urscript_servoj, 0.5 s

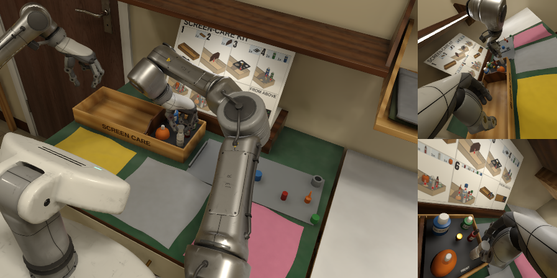R joints 112 18 -87 64 -99 101 -69, 646 77 118, 0 0 -100, 67 -74 0, 15, tips 16 35 134, 26 69 135, 7 65 135, -11 47 60. L joints 58 76 -21 93 110 -90 -25, 621 411 190, -1 0 -100, -50 86 0, 35, tips 14 -25 134, 25 -76 135, 7 -76 135, -11 -43 71. Torso joints 500. Base. Camera -114 -281 800, 72 24 -65, 39 -92 9
servoj([1.9494, 0.3217, -1.5167, 1.1154, -1.7258, 1.7659, -1.1972]) # right
rq_move(217) # right
set_thumb([0.016, 0.035, 0.134]) # right
set_index([0.026, 0.069, 0.135]) # right
set_middle([0.007, 0.065, 0.135]) # right
set_ring([-0.011, 0.047, 0.060]) # right
servoj([1.0181, 1.3305, -0.3719, 1.6192, 1.9114, -1.5724, -0.4408]) # left
rq_move(169) # left
set_thumb([0.014, -0.025, 0.134]) # left
set_index([0.025, -0.076, 0.135]) # left
set_middle([0.007, -0.076, 0.135]) # left
set_ring([-0.011, -0.043, 0.071]) # left
set_torso([0.500])
set_base([0.000, 0.000, 0.0000])

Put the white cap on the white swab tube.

servoj([1.9553, 0.3153, -1.5329, 1.1368, -1.7444, 1.7692, -1.1707]) # right
rq_move(253) # right
set_thumb([0.014, 0.046, 0.131]) # right
set_index([0.025, 0.062, 0.133]) # right
set_middle([0.006, 0.061, 0.133]) # right
set_index([0.026, -0.076, 0.136]) # left
set_base([0.000, 0.000, -0.0001])
